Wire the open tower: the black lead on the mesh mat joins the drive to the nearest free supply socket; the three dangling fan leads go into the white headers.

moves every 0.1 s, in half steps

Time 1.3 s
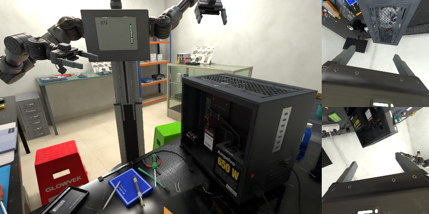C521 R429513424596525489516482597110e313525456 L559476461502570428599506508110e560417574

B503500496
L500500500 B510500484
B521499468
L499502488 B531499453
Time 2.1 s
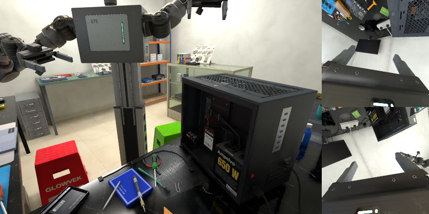C521 R403513406591525466539482591110e298524465 L538476411484570430599506484110e566417520

B540498440
B533498451
B523499465
R506498506 L506498508 B512499482
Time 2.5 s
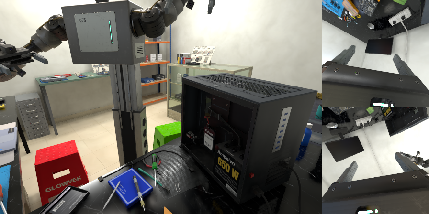C521 R384513398585525453552482584110e289524473 L518476382474570434595506470110e563417486

L507498512 B503500497
R508496508 B499500508
L506498510 B498500516
B499500523
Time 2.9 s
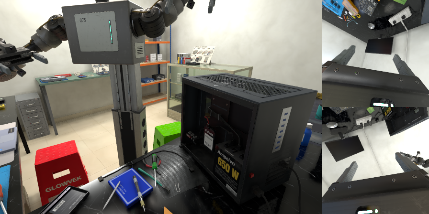C521 R386513398585525454550483585110e290525470 L521476385475570433596506471110e563417488

L500500496 B499500530
Le494494504 B498500538
B497500546
R504496506 B497500552
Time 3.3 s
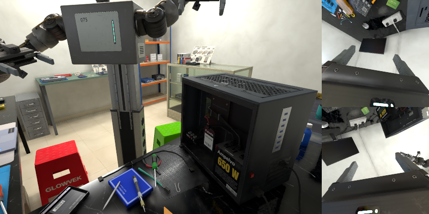C521 R395513394589525462543482589110e294525455 L530476392481570431598506480110e563417503

B497499558
B497499563
L500502498 B497499567
R500502496 B497499572
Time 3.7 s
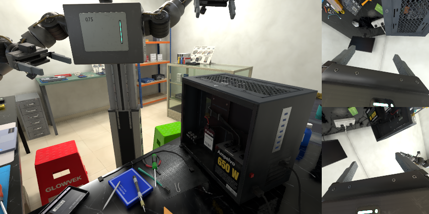C521 R415513391594525479526482595110e304525431 L548476414494570428600506497110e560417529

Le492494502 B496499576
L502498504 B496499579
L502498506 B496499581
B496499583
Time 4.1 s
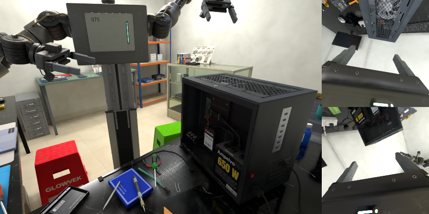C521 R443513391597525504501482598110e324525404 L566476448513570429597506523110e548416559

B496499584
B496499585
B496499585
B496499583
